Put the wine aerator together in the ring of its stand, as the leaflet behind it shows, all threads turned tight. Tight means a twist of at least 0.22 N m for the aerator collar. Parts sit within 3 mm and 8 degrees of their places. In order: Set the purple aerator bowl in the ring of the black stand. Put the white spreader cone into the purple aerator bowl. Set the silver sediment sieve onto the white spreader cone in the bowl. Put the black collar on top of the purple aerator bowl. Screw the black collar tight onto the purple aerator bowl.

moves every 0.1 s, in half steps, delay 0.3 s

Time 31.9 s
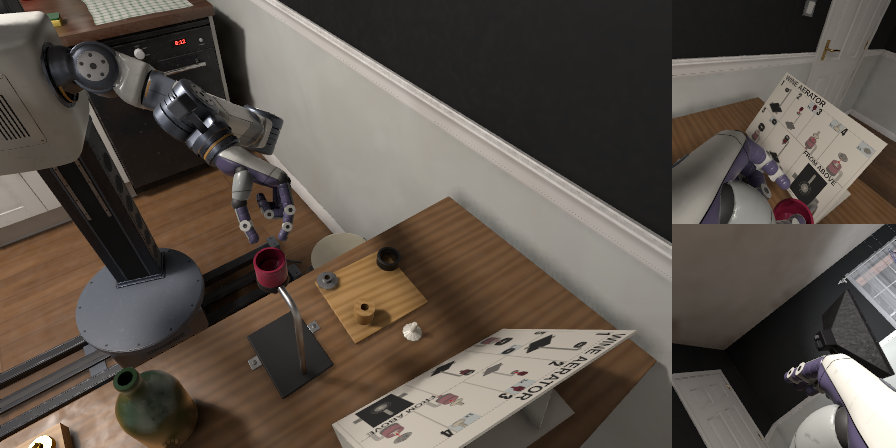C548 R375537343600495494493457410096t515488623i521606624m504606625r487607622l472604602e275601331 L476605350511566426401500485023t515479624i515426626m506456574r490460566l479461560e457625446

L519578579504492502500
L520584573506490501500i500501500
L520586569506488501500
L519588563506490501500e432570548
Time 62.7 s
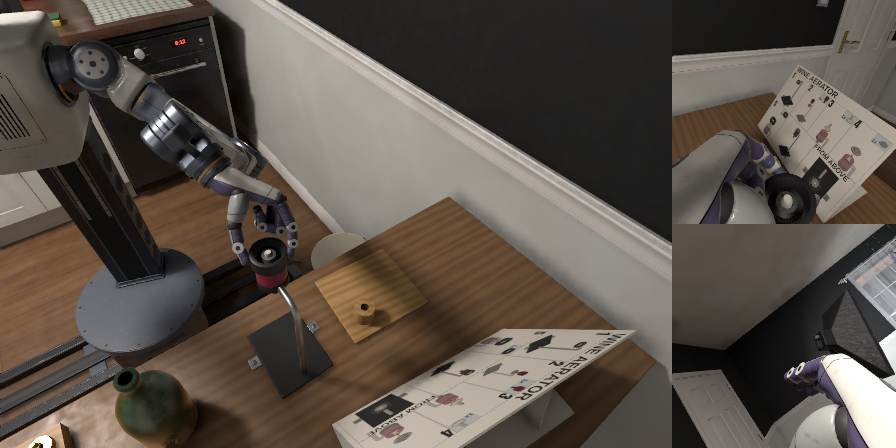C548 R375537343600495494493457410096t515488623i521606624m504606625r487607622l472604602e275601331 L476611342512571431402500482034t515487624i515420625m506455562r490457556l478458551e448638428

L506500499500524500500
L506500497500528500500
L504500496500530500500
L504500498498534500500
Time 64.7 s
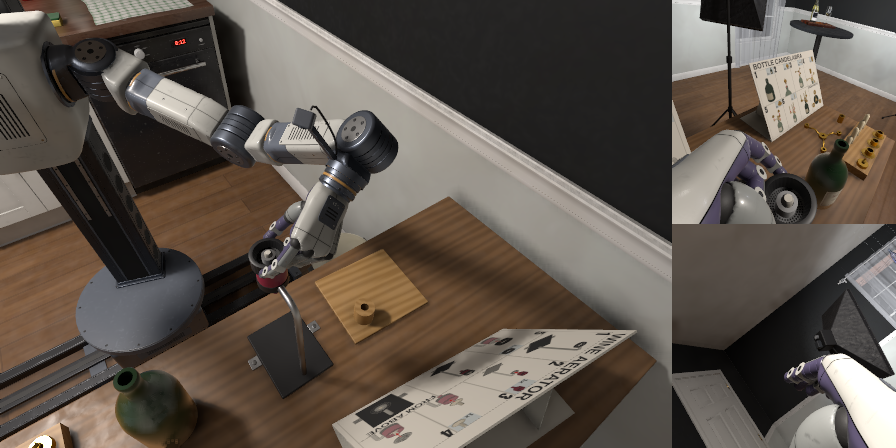C548 R375537343600495494492457410096t515488623i521606624m504606625r487607622l472604602e275601331 L476611342429571499499500600034t516487624i515421625m506455562r490457556l478458551e454610414

hold
Lt501485498i501515498
Lt500494500i500506500
L500500502501486492500t500501500i500499500
L498500504503466484500t500503500i500497500
L497500508506448475500t500504500i500495500
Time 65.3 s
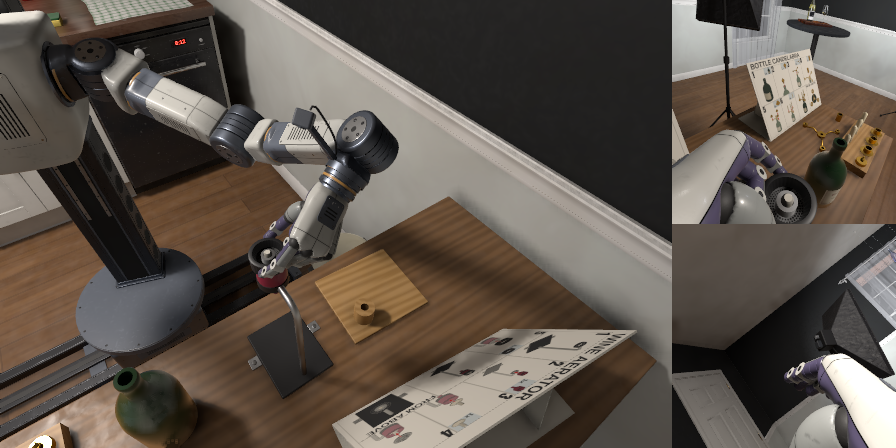C548 R375537343600495494493457410096t515488623i521606624m504606625r487607622l472604602e275601331 L476611342430571499499500600034t516487624i515421625m506455562r490457556l478458551e454610414

L495498508510436471500t500506500i500494500m500501505r500501504l500500502
L493494507511430469500t500504500m500501506l500501503e506536568
L490494503515426469500m500500506r500503504l501503504
L490496501522422470500m500500506r500501505l501502505
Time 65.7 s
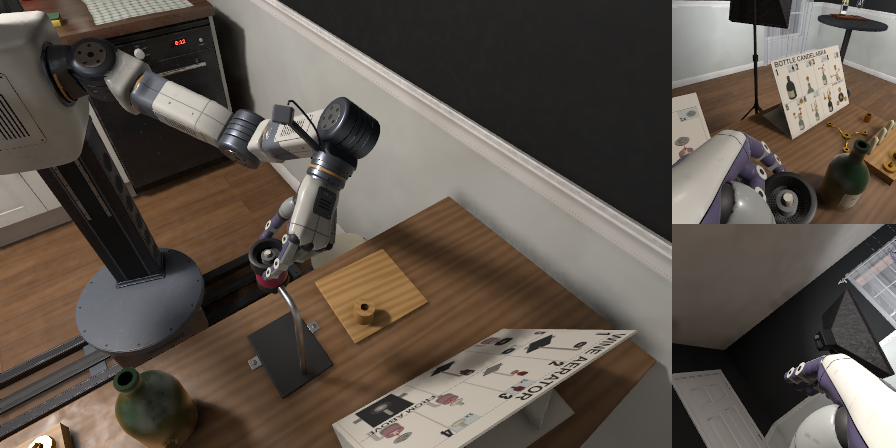C548 R375537343600495494493457410096t515488623i521606624m504606625r487607622l472604602e274601331 L476612342442580484472498596040t516491624i515416626m506455563r490457556l478458551e456620428

L490498499524422476500m500500505r500501505l500500503
L492500497526422480500m500501504r500499503l500500503
L494502495529422485500r500500502
L496500494525432490500t500499500m500500501
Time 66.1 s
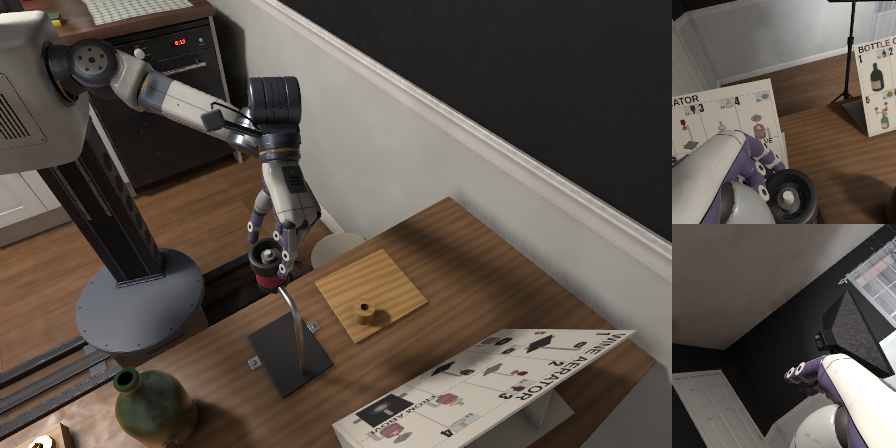C548 R375537344600495494493457410096t515488623i521606624m504606625r487607622l472604602e274601331 L476612342474593473426499568045t516494624i515413626m506456571r490460563l479461556e457621433

L498498496518450494500l500500501
L498498498514464499500r500500501e502458472
L498500498514468499500t499500500e516426495
L500500500514466499500e521402508
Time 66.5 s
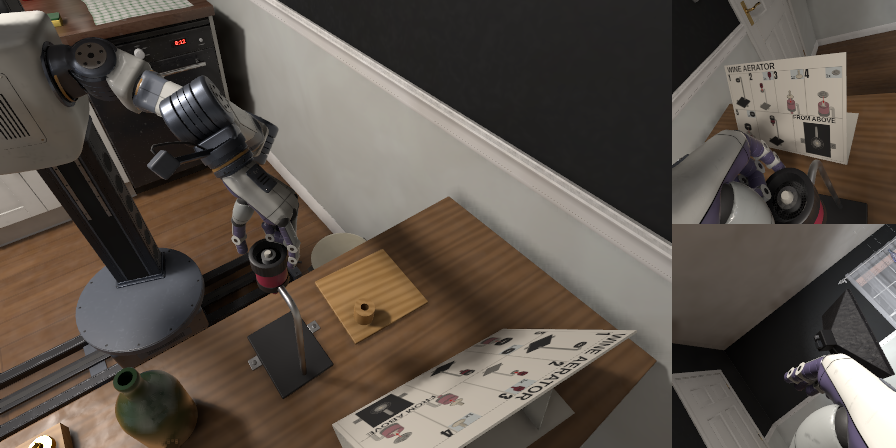C548 R375537343600495494492457410096t515488623i521606624m504606625r487607622l472604602e275601331 L475612342496598481403500523044t516494624i515413626m506457574r490460565l478461558e455617420

L500502498512464501500e514396505
Re502504500 L502502498510464503500e504400496
L502502498510464503500e492410483
L500502500510464501500e486414475
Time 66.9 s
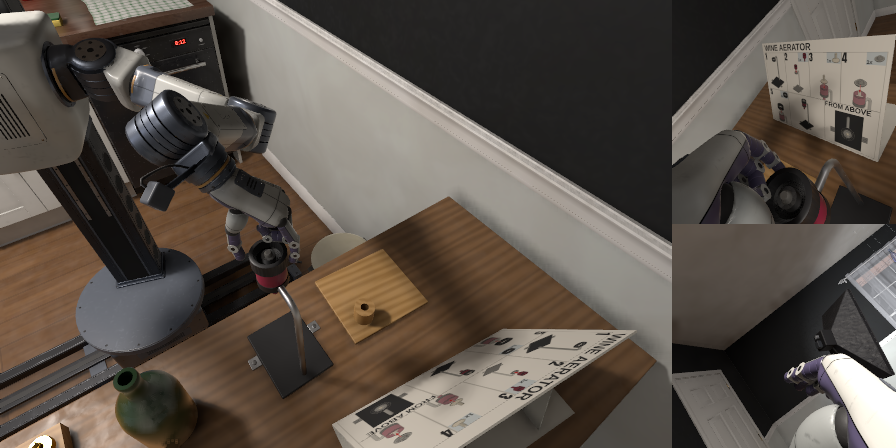C548 R375537344600495494493457410096t515488623i521606624m504606625r487607622l472604602e275601331 L475612342500599490400500498044t515494624i515413626m506456574r490460566l478461559e458599420

L500502500510462501500e479422472
L502500500508462501500t500497500i499503500e477436470
L502500500506474501500t500499500i499501500e482458479
L502500500502492502500t500493500i500506500m500500499r500500499l501500500
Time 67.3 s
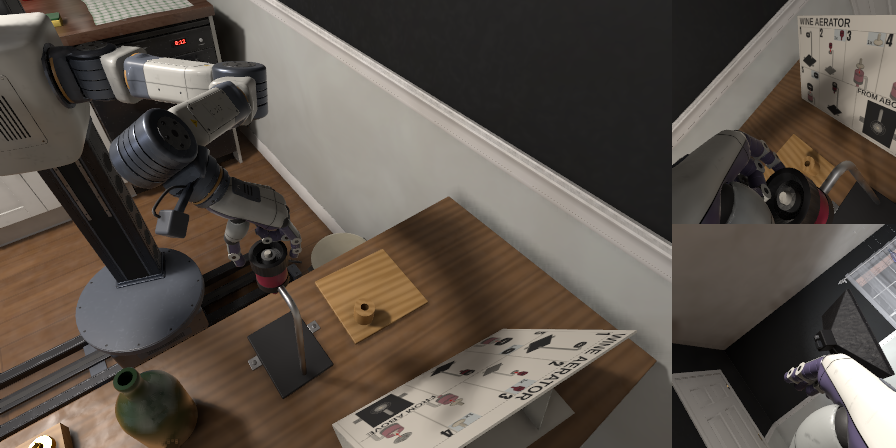C548 R375537343600495494492457410096t515488623i521606624m504606625r487607622l472604602e275601331 L475612342501600497404500472044t515494624i515413626m506456574r490460566l478461559e456581416

L500500500500518500500t500496500i500504500m500500501r499500500e503484516
L500500502500540500500t500496500i500504500m500500501r499500500
L500500502500566500500t500497500i500505500r500500501
L500500500500590500500t500497500i501500500e529510578
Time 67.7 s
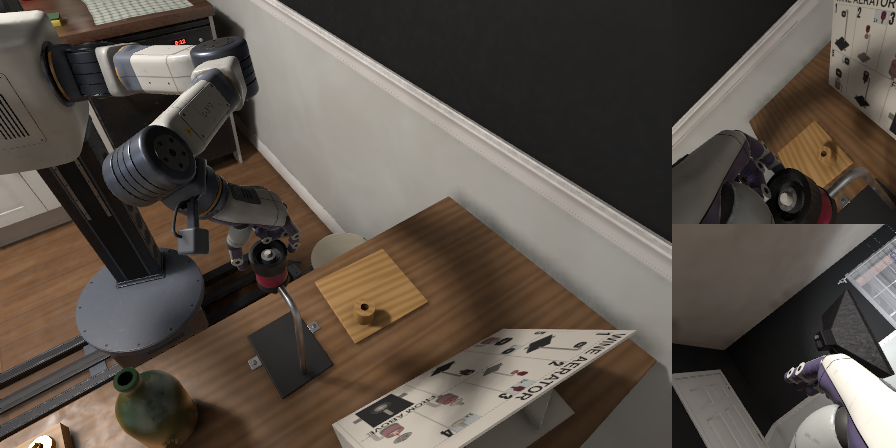C548 R375537343600495494493457410096t515488623i521606624m504606625r487607622l472604602e275601331 L476612342500600500409500459038t515490624i515417626m506456574r490460566l479461559e454575415

L500502500500604502500t500497500i501505500m500500499r501500500
L500500500498608502500t501490499i502512499m500500497r500500497l500500498
L500500500498608500500t501483498i502520497
L498500500498608500500t501483498m500500497r500500497l501500497
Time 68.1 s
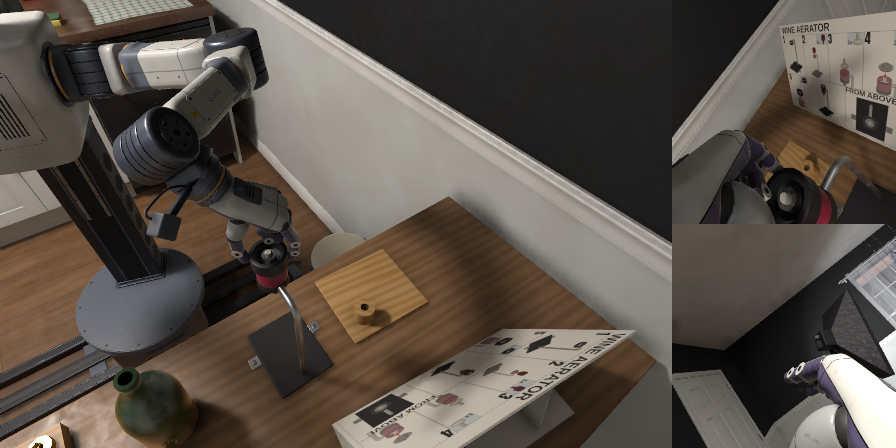C548 R375537343600495494493457410096t515488623i521606624m504606625r487607622l472604602e275601331 L476612342500600501401500510036t515488624i515417626m506456575r490460567l479461559e459576429

L498500500498606500500t501481497i502521497m500500497r500500497
L500500500498604502500m500500497r500500497l501499498
L500500500500602502500m500500497r500500497l500500498
L500502500500602502500m500500497r500500497l500500498
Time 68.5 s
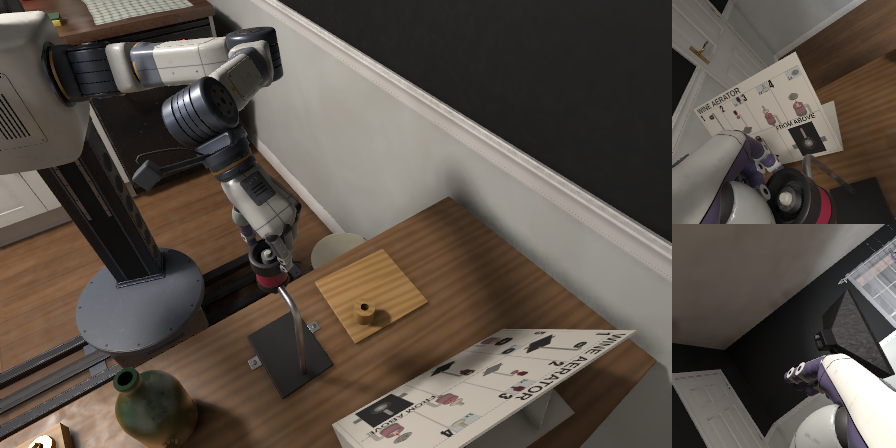C548 R375537343600495494493457410096t515488623i521606624m504606625r487607622l472604602e275601331 L476612342500600501436499577033t515486624i515419625m506456571r490460563l479461557e462583443

L500502500498604502500e497498470
L498500500498604500500m500500497r500499497l500499498
L498500500500606500500
L498502498500608500500m500500497l500499498
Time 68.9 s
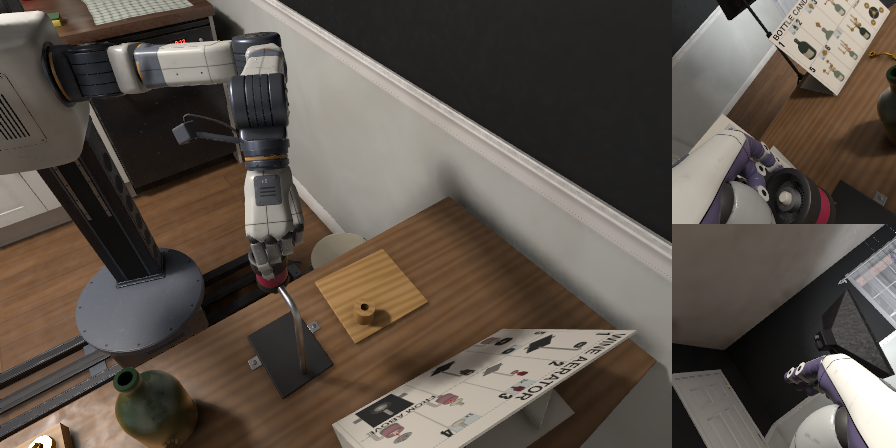C548 R375537343600495494493457410096t515488623i521606624m504606625r487607622l472604602e275601331 L476612342500600501503499600033t515486624i515419625m506456567r490460560l479460554e462584442

L498502498500596502500m500499498r499499499e469484394
L498502500500574500500
L498500500500550500500t501490499i501510499
L498500500500526500500t500499500i500499500m500501501r501501500l500500501
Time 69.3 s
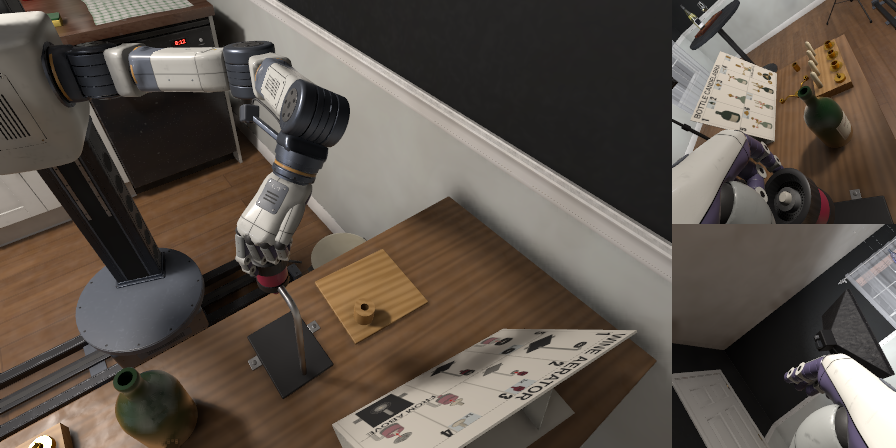C548 R375537343600495494492457410096t515488623i521606624m504606625r487607622l472604602e275601331 L476612342500600500571500570034t515487624i515420625m506456564r490459557l479459552e459582423

L500500502502496498500t500501500i500497500
L500500502502468498500t500503500i500495500
L500500502502438500500t501505500i500493500m500500503r500500502l500500502
L502500502500412500500t501505500i500495500m500500506r500500504l501501504e533506604
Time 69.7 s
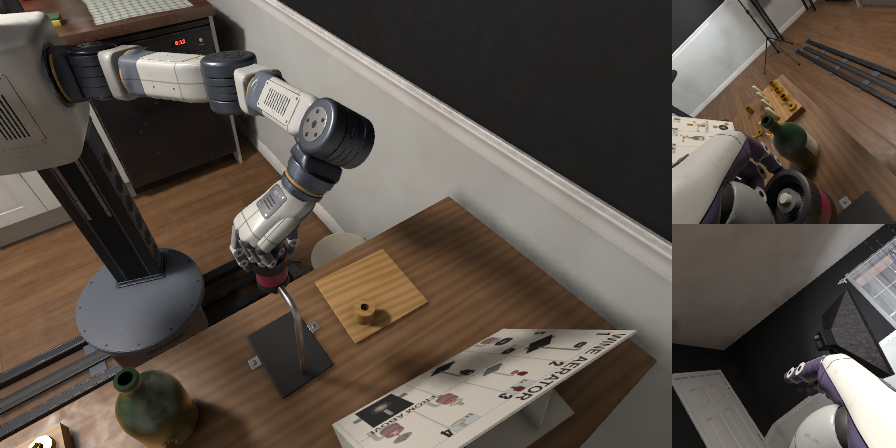C548 R375537343600495494493457410096t515488623i521606624m504606625r487607622l472604602e275601331 L476612342499600500589501546036t515489624i515419625m506456564r490459557l478459552e455581415

L502498502498398498500t500503500i500498500m500500506r500501504l500501503
L500498502498394498500m500500506r499500505l500500503
L498498500498398500500t500499500m500500504r499500504l500500502
L498500498498400500500m500500503r499499503
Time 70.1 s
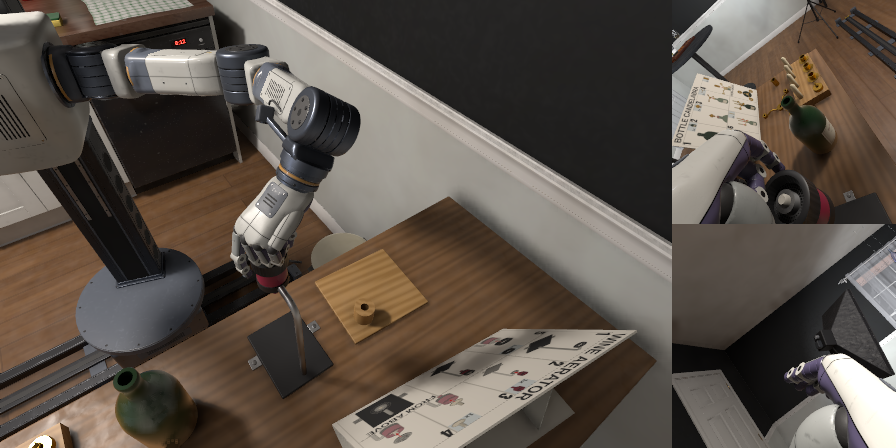C548 R375537343600495494493457410096t515488623i521606624m504606625r487607622l472604602e275601331 L476613342500600502557499582044t515494624i515413625m506456568r491460560l479460555e461583434

L500500498498400500500r500500502l500500502
L500500498500400500500m500500501r500500502e499484506
L500498500500396500500l500500501
L498498498500394498500l501501501
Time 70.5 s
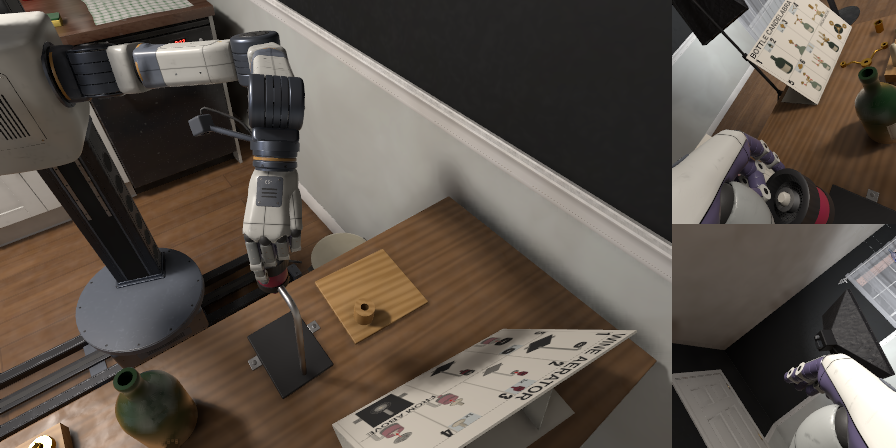C548 R375537343600495494493457410096t515488623i521606624m504606625r487607622l472604602e275601331 L476612342500600501487499599044t515493624i515413626m506457573r490460565l478460557e463584445

L500500498500392498500
L500500498502392500500e484468427
L500500498502392500500
L500498500502392500500
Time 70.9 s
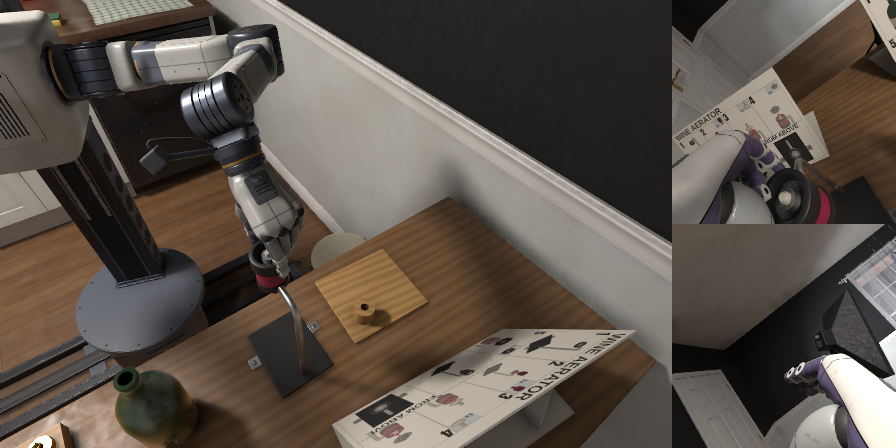C548 R375537344600495494493457410096t515488623i521606624m504606625r487607622l472604602e275601331 L476612342500600500418500557043t515493624i515413626m506457574r490460566l479461559e461579439

L500500500502396500500e466476407
L498502500504416500500
L498500500504440500500t500495500i500507500e471476444
L498502500502468502500i500510500
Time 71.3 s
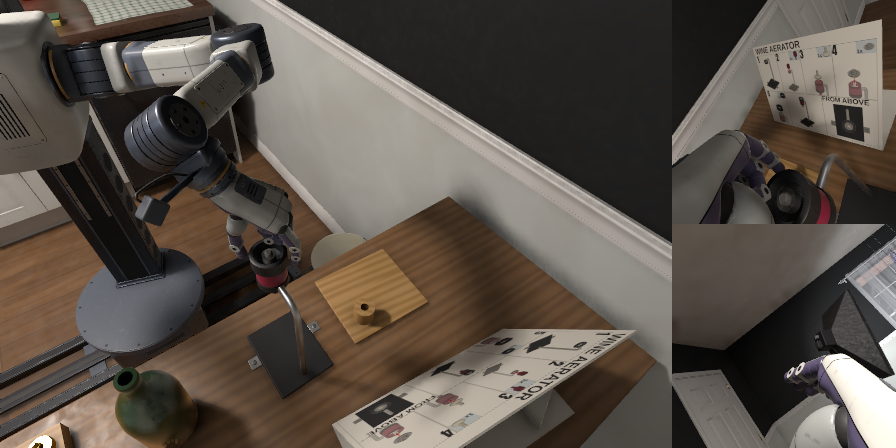C548 R375537343600495494492457410096t515488623i521606624m504606625r487607622l472604602e275601331 L476612342500600499400500493043t515493624i515413626m506457574r490460566l479461559e456574421

L500498502500490500500t500495500i500504500e491482493
Lt500496500i500499500e496488500
Lt500500501i500501500
Lt500494500i501510499m500500499r500500498l500500499
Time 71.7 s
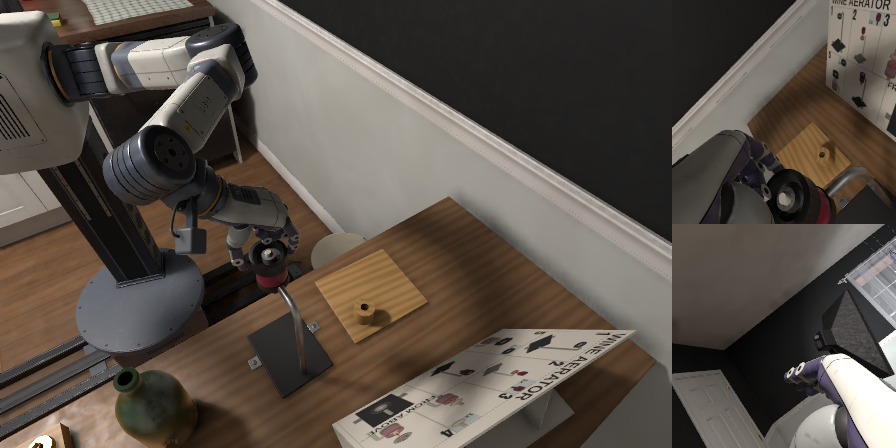C548 R375537343600495494492457410096t515488623i521606624m504606625r487607622l472604602e275601331 L476612342500600500409500458037t515489624i515419626m506457574r490460566l479461559e452570414

Lt500487499i501518498m500500497r500500497l500500497
Lt501481497i502520497
L500500500500506500500i501518497m500500497r500500497l501499497
L500500498500522500500t501480497i502520497m500500497r500500497
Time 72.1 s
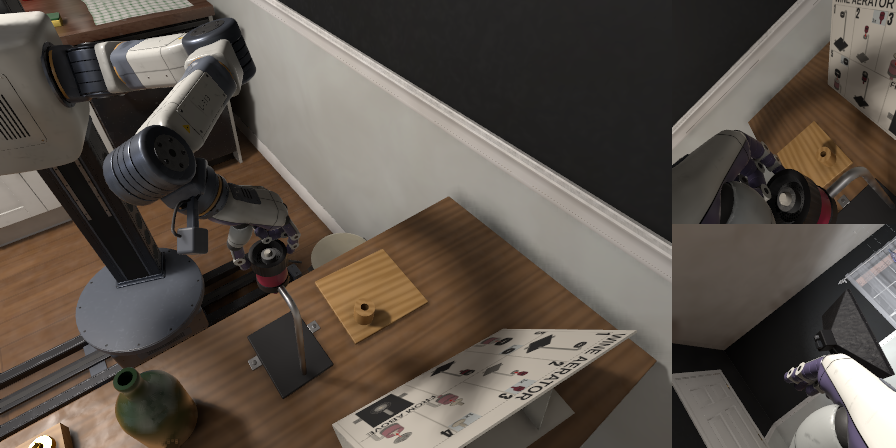C548 R375537343600495494493457410096t515488623i521606624m504606625r487607622l472604602e275601331 L476612342500600500409500458035t515488625i515420625m506457574r490460565l479461559e452569414

L500498498500544502500m500500497l501499498
L500498500498574502500m500500497r500500497l500500498
L500500502498596500500m500500497l500500498
L498500502498606500500e532524594
